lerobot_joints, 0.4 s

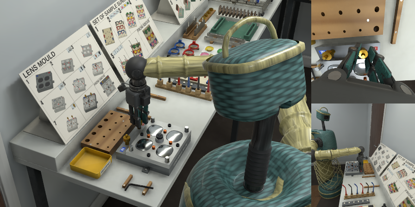R joints 93 34 87 97 -88 -88 46, 791 -75 80, 0 0 -100, 28 -96 0, 23. Torso joints 581. Base. Camera -404 477 1115, 72 -37 -59, -47 -88 -1
{"j1.pos": 93.2, "j2.pos": 34.1, "j3.pos": 86.8, "j4.pos": 96.5, "j5.pos": -88.4, "j6.pos": -87.9, "j7.pos": 46.2, "grip.pos": 20, "t1.pos": 581.4, "forward.pos": 0.0, "left.pos": 0.0, "turn_left.pos": 0.0}

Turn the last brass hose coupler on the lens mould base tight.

{"j1.pos": 92.2, "j2.pos": 34.1, "j3.pos": 86.8, "j4.pos": 96.4, "j5.pos": -89.1, "j6.pos": -87.5, "j7.pos": 93.1, "grip.pos": 0, "t1.pos": 592.8, "forward.pos": 0.0, "left.pos": 0.1, "turn_left.pos": 0.0}
